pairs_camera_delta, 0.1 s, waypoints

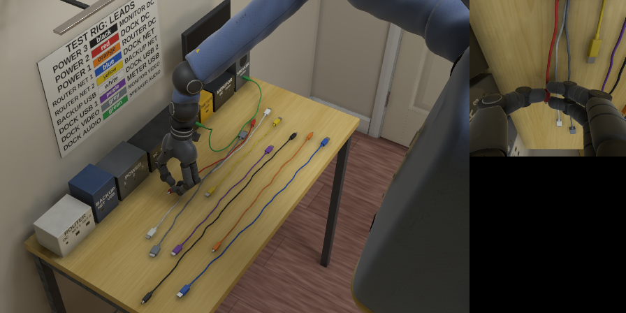R -172 88 1830, -15 83 54, 78 43 -45, 1, tips 0 -14 159, 15 7 160, -15 12 162. Base. Camera 1370, 0 -72 -69

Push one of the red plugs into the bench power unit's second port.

position x=-15 y=+9 z=-30 rotation rx=+0.2 ry=+0.1 rz=+0.3 grip=-1 thumb thumb_x=+0 thumb_y=+7 thumb_z=-4 index index_x=+0 index_y=-6 index_z=-4 middle middle_x=+0 middle_y=-8 middle_z=-4 | base forward=+0 left=+0 turn_left=+0.0
